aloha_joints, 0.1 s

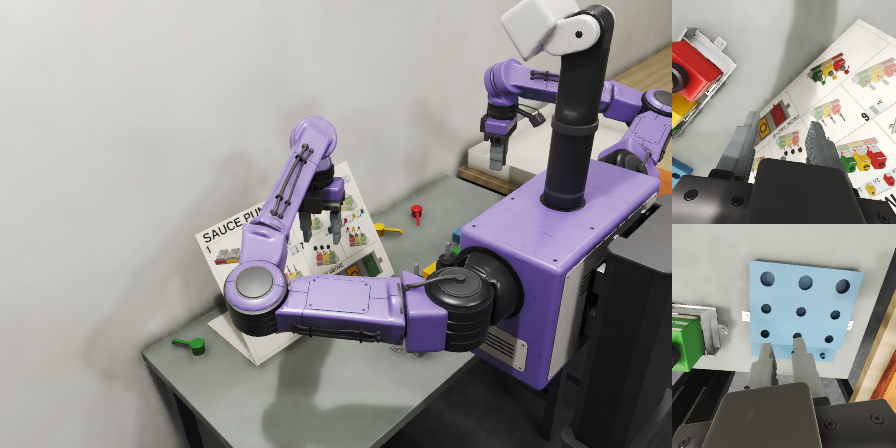R joints 136 86 62 124 -32 -128 70, 385 -350 221, 0 0 -100, 26 -97 0, 20. L joints 93 47 108 110 -28 -138 -120, 452 167 247, 0 -1 -100, 83 55 0, 49. Torso joints 717. Base. Camera -325 817 925, 63 -56 -54, -69 -72 -7
[1.630, 0.826, 1.877, 1.912, -0.497, -2.402, -2.100, 0.52, 2.371, 1.493, 1.075, 2.166, -0.551, -2.236, 1.220, 0.21, 0.717, 0.000, 0.000, 0.000]

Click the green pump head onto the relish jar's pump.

[1.738, 0.914, 1.773, 1.795, -0.494, -2.379, -1.870, 0.52, 2.370, 1.493, 1.074, 2.166, -0.552, -2.235, 1.220, 0.21, 0.717, 0.000, 0.000, 0.000]
